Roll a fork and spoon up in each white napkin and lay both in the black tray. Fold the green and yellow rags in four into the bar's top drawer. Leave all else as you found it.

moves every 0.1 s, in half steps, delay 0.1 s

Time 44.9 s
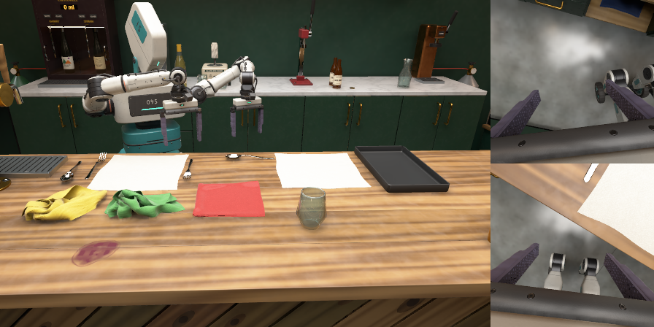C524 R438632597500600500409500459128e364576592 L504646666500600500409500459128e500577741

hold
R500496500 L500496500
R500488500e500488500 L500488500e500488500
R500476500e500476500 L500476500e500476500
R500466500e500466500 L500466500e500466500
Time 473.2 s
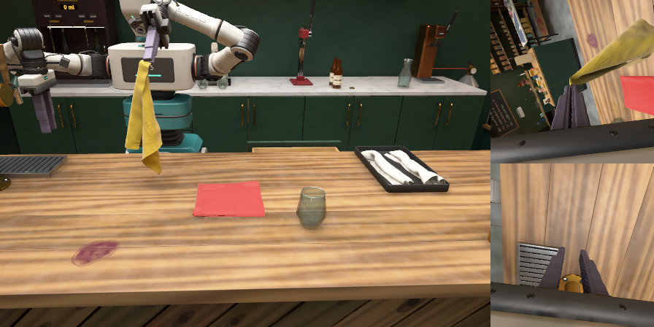C524 R349593518500600500505500400029e303545573 L435538511502554416511584554002e502533568

L505494503500496500500
hold
L500500498
hold
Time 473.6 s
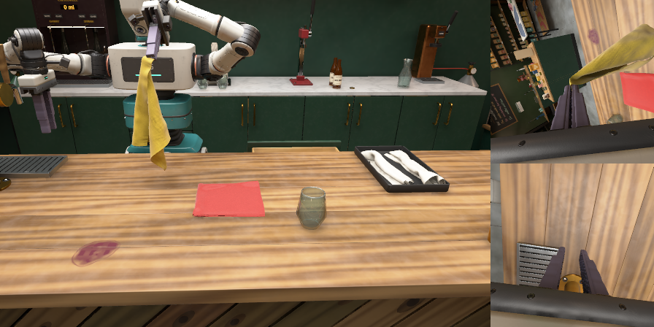C524 R349593518500600500505500400029e302545573 L436536511505553416510584554002e502529570

hold
hold
hold
hold
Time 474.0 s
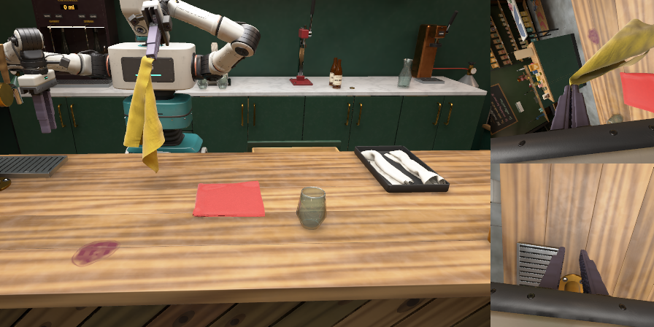C524 R349593518500600500505500400029e302545573 L436536511505553416510584554002e502530570

hold
hold
hold
hold
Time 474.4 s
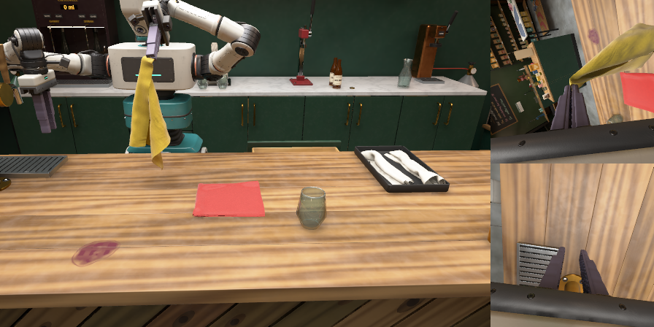C524 R349593518500600500505500400029e302545573 L436536511505553416510584554002e502530570

hold
hold
hold
hold
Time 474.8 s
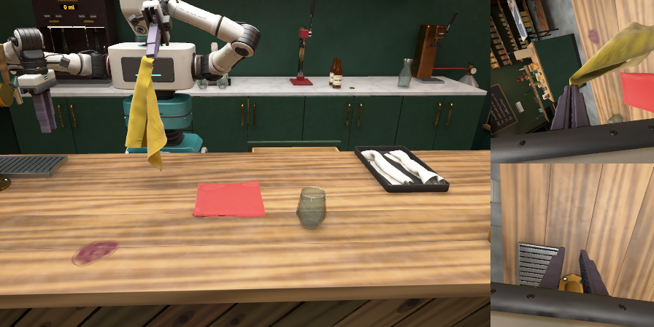C524 R349593518500600500505500400029e302545573 L436536511505553416510584554002e502530570

hold
hold
hold
hold
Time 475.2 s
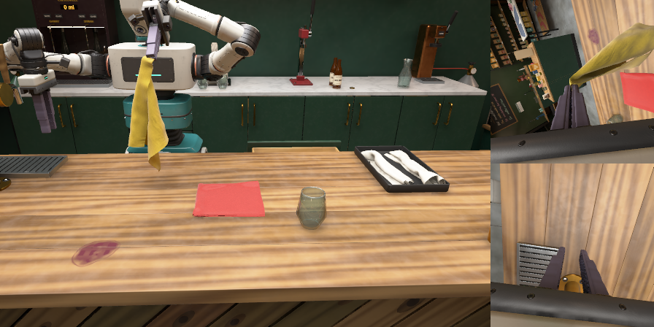C524 R349593518500600500505500400029e302545573 L436536511505553416510584554002e502530570

hold
hold
hold
hold
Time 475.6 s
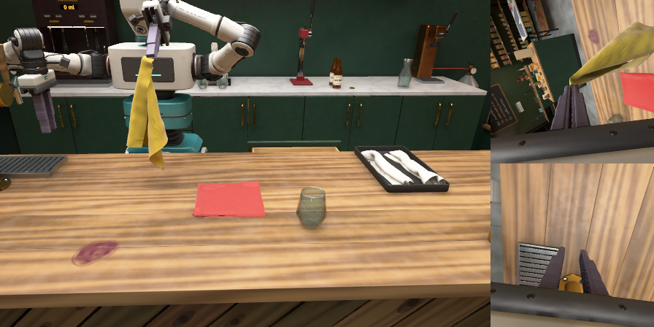C524 R349593518500600500505500400029e302545573 L436536511505553416510584554002e502530570

hold
hold
hold
hold
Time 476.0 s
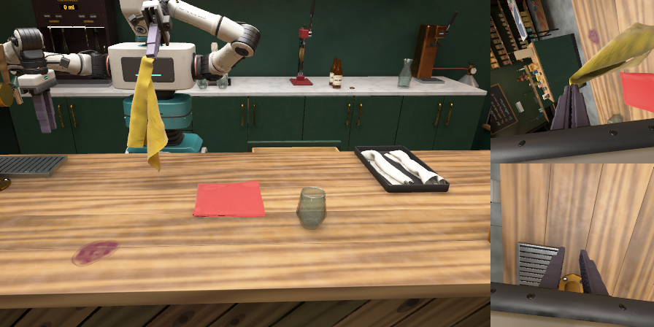C524 R349593518500600500505500400029e302545573 L436536511505553416510584554002e502530570

hold
hold
hold
hold
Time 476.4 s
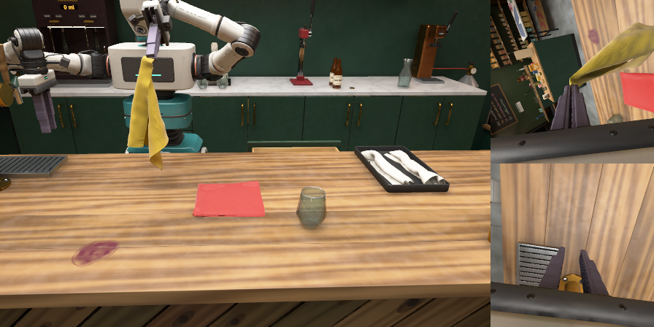C524 R349593518500600500505500400029e302545573 L436536511505553416510584554002e502530570

hold
hold
hold
hold
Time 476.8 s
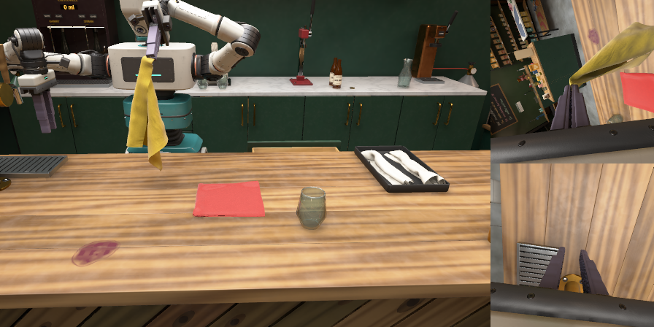C524 R349593518500600500505500400029e302545573 L436536511505553416510584554002e502530570

hold
hold
R514502507496506489500
R529504514493510477500
R534506517492510473500
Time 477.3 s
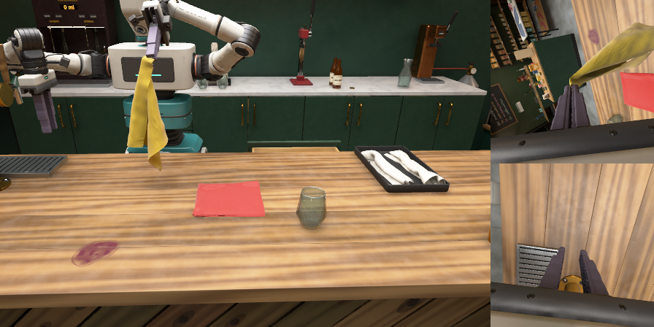C524 R351593519504600499503499400029e301546574 L436536511504553416510584554002e502530570

R534504517492510471497
R536504517492510471500
R536502517492510471500
R538500515492510471500
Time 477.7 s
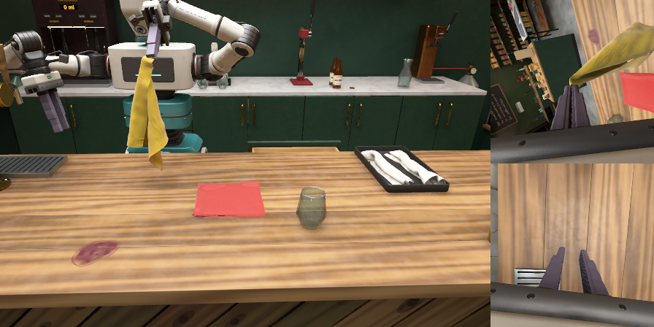C524 R358594523524597491494492400026e293551580 L436536511504553416510584554002e502530570

R538500515492510473500
R538498515492510473500
R540498514493510475500
R542498514493508475497e477512529
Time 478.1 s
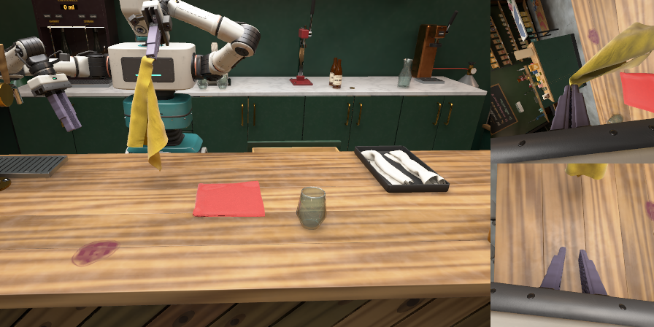C524 R367594526543589483484488402026e286556587 L436536511504553416510584554002e502530570

R542498514493508475500
R542498514495510475500
R544496514493510475500
R544496514493508475500
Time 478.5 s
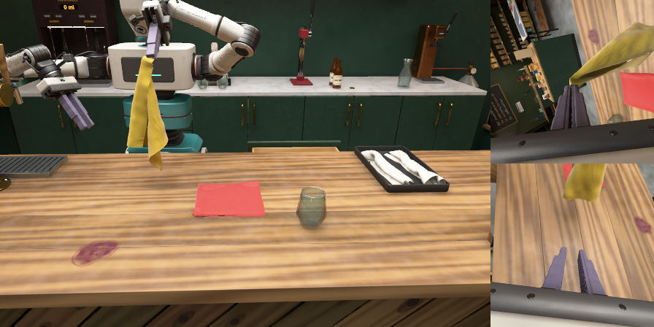C524 R376593529557578474475487404023e282559593 L436536511504553416510584554002e502530570

R544496514493508475500
R543496510493510475500
R542496508493510475500
R544496505493508475500
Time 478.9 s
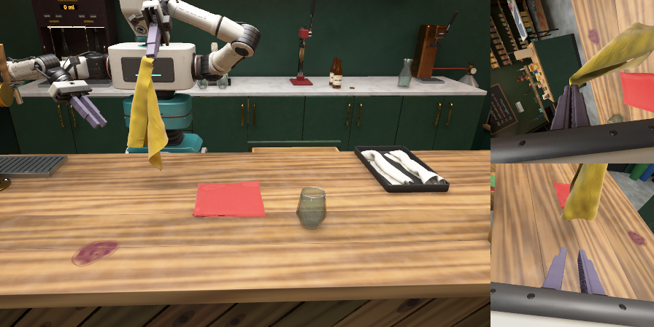C524 R386592532568564466465487407023e279563597 L436536511504553416510584554002e502530570

R544494503493508475500
R541494502493508477500
R541492500493508477500
R540492498493508477500
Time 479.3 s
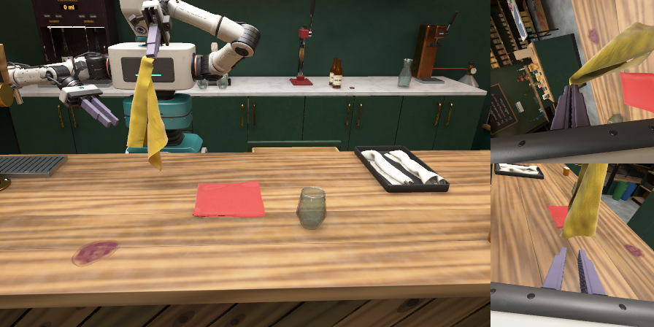C524 R395591532576549458457490410023e279567598 L436536511505553416510584554002e502530570

R540492498494508479500
R540490498494508479500
R540490498493508477497
R538490498491510477500e522566489
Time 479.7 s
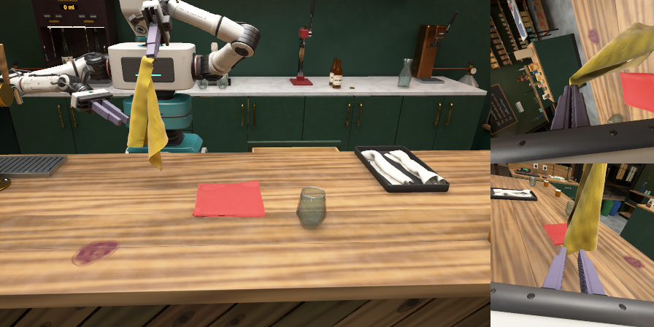C524 R405589532581533451450493414023e282574595 L436536511505553416510584554002e502530570

R536490497491510477500
R534490495493508477500
R529492494494508479500
R527496490495506487500
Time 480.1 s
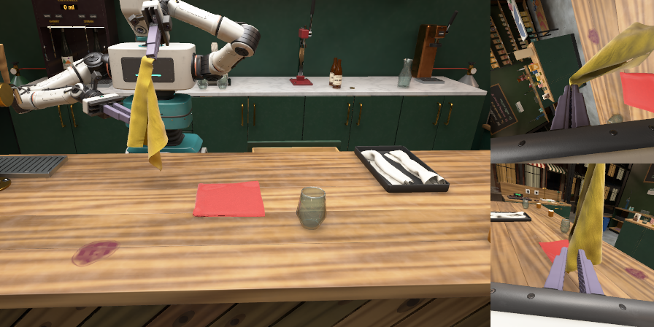C524 R413587532582516445444498417020e288590593 L436536511505553416510584554002e502530570

R526500487
R525502483
R523504481
R514504487
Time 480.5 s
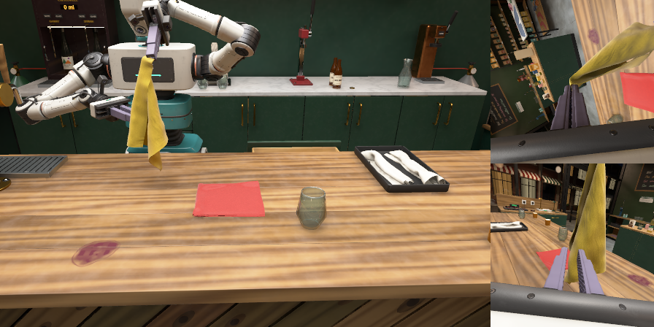C524 R419587529581510442442500419020e295598590 L436536511505553416510584554002e502530570

hold
hold
hold
R520498496
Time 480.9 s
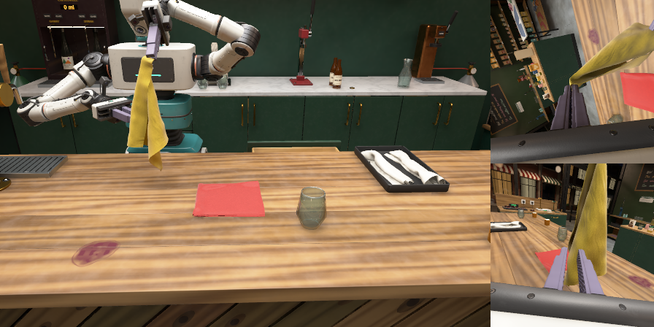C524 R421587527581510442442500419020e297599589 L436536511504553416510584554002e502530570

R537494490
R538496488
R533498489
R525500491
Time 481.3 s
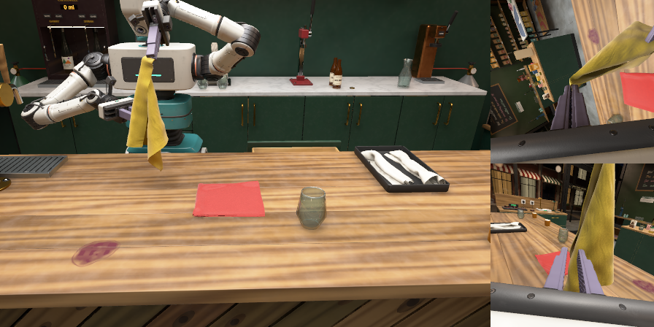C524 R428587525581510442442500418020e303601584 L436536511505553416510584554002e502530570

R518502490
R514502489
R512502489
R513504491
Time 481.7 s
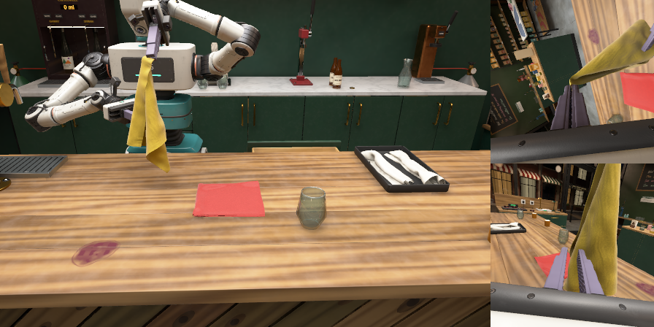C524 R432587523581510442442500419020e307602582 L436536511505553416510584554002e502530570

R514504491
R513506491
R513506491
R513508491
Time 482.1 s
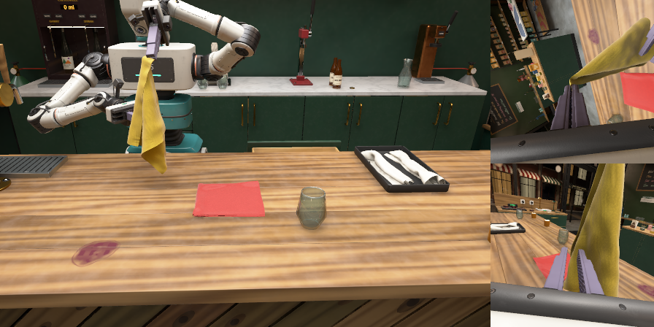C524 R434588521581510442442500419020e310603580 L436536511505553416510584554002e502530570

R511508492
R507504494
hold
R500500500
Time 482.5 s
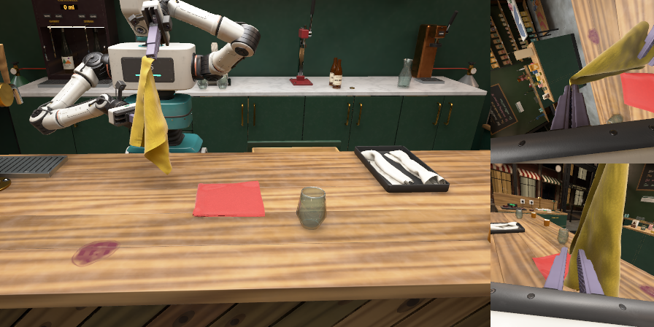C524 R437589519581510442442500419020e313604579 L436536511505553416510584554002e502530570

hold
hold
hold
hold
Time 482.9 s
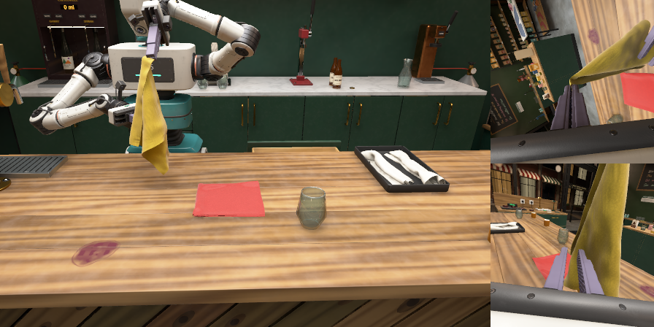C524 R437589519581510442442500419020e313604579 L436536511505553416510584554002e502530570

hold
hold
hold
hold
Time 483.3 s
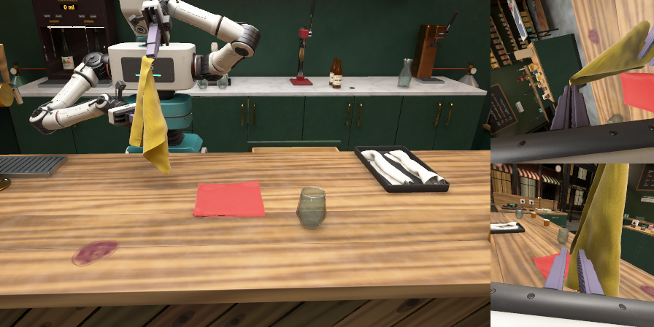C524 R437589519581510442442500419020e313604579 L436536511505553416510584554002e502530570

hold
hold
hold
hold
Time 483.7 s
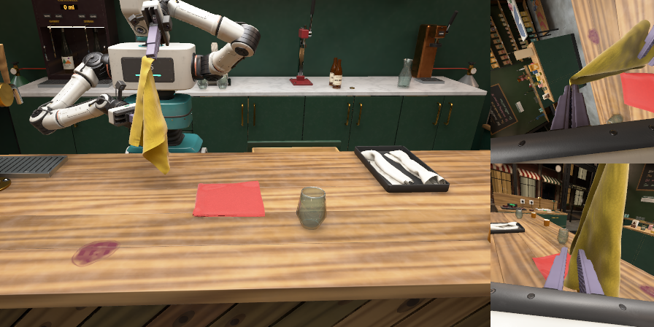C524 R437589519581510442442500419020e313604579 L436536511505553416510584554002e502530570

hold
R500498500500500500504e497492496
R500488498
R497476496500500500508
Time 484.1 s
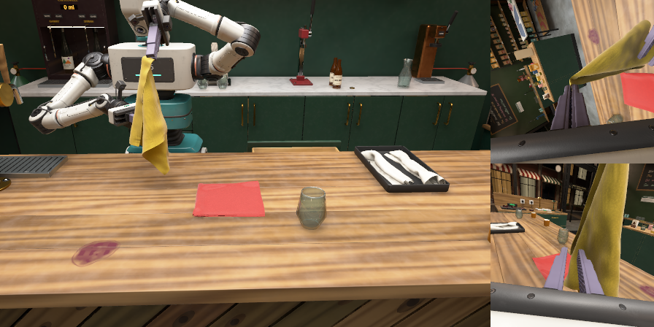C524 R436589519581510442442500419021e313603579 L436536511504553416510584554002e502530570

R497472495
R496470493500500500503
R494468491
R493468487500500500503
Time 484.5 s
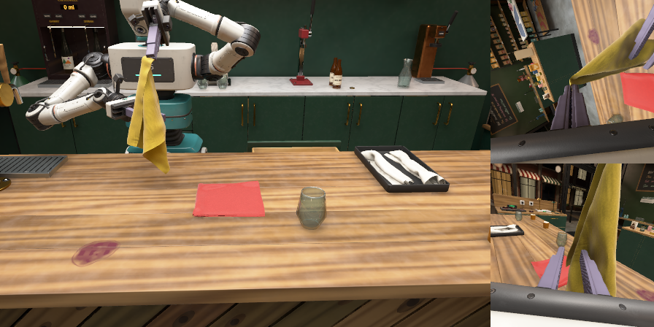C524 R436582518581510442442500419031e312599576 L436536511505553416510584554002e502530570

R493472485
R493478485
R493496485
R491514487
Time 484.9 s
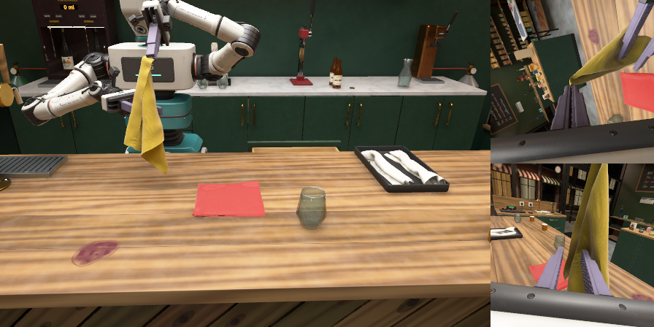C524 R434577515581510442442500419034e311593574 L436536511505553416510584554002e502530570

R492526489
R492528491
R492528491
R493528493
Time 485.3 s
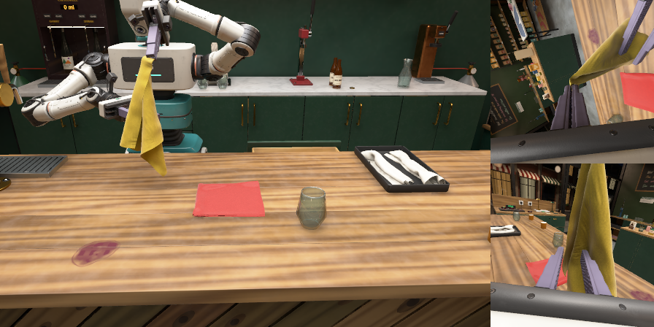C524 R432582513581510442442500418034e309595575 L436536511504553416510584554002e502530570

R493528493
R493526495
R495516497
hold
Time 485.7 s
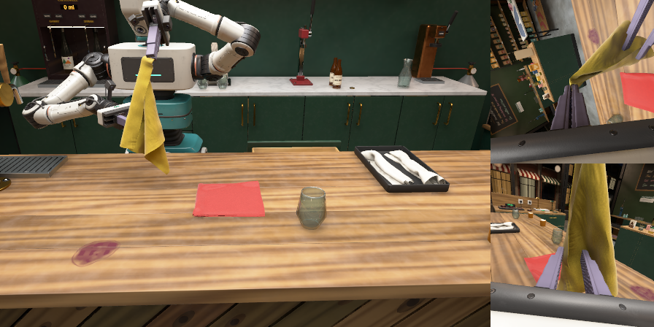C524 R431588511581510442442500419034e308597578 L436536511504553416510584554002e502530570

hold
hold
hold
hold
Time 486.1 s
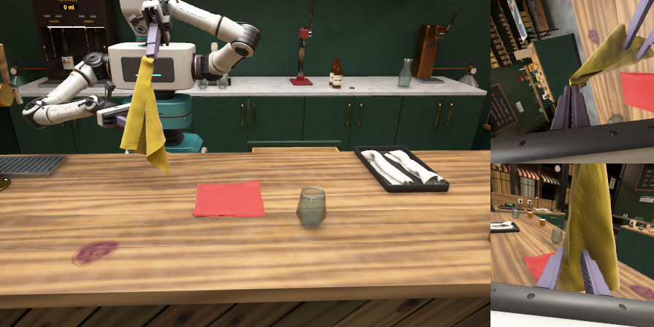C524 R431588511581510442442500419034e308598578 L436536511505553416510584554002e502530570

hold
hold
hold
hold
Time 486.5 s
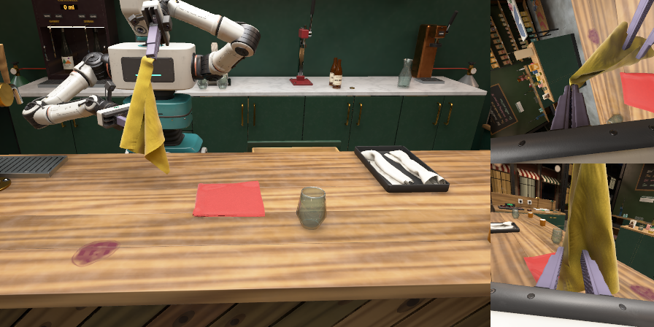C524 R431588511581510442442500419034e308598578 L436536511505553416510584554002e502530570

hold
hold
hold
hold
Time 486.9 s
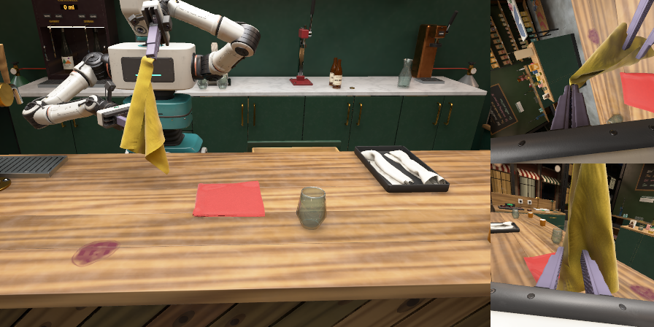C524 R431588511581510442442500419034e308598578 L436536511505553416510584554002e502530570

hold
hold
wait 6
R499500496500500500495
R497500495500500500490
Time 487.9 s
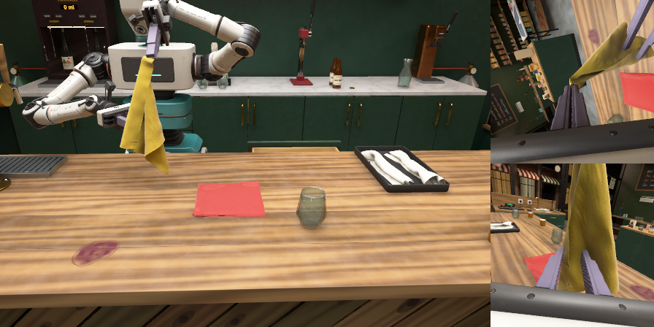C524 R431588511581510442442500419034e308598578 L436536511505553416510584554002e502530570

R496500493
R496500493500500500490
R496500493500500500493
R497500495500500500490
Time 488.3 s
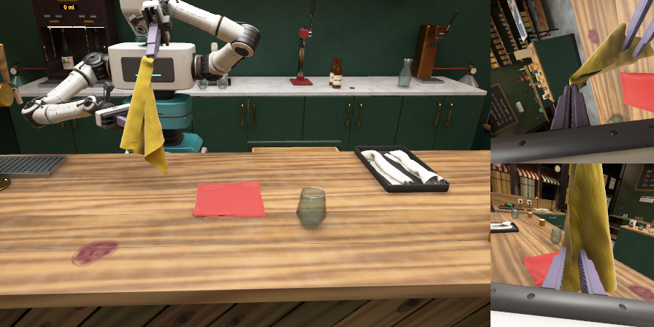C524 R430588510581510442442500419017e308597578 L436536511505553416510584554002e502530570

R497500495500500500495
R499500494500500500494
R499500496
R500500498
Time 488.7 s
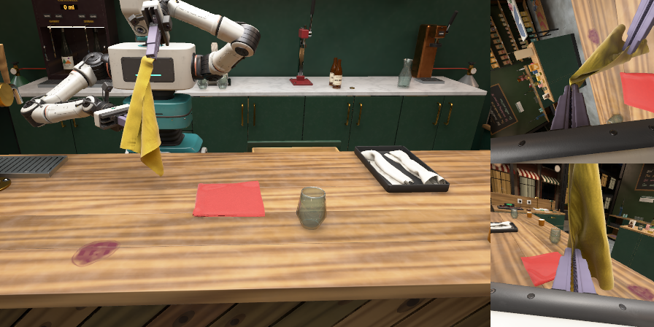C524 R430588508581510442442500419006e307596577 L436536511505553416510584554002e502530570

hold
hold
R500500500500500500495
hold
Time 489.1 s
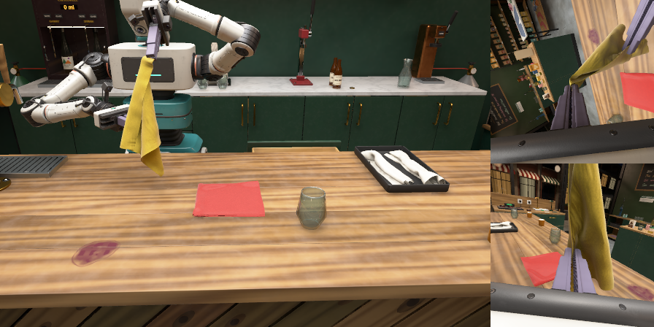C524 R429588508581510442442500418003e307596577 L436536511505553416510584554002e502530570

hold
hold
hold
hold
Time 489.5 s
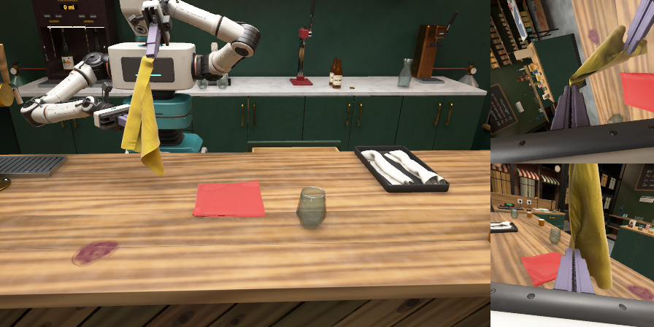C524 R429588508581510442442500418003e307596577 L436536511505553416510584554002e502530570

hold
R500500498
hold
hold
hold
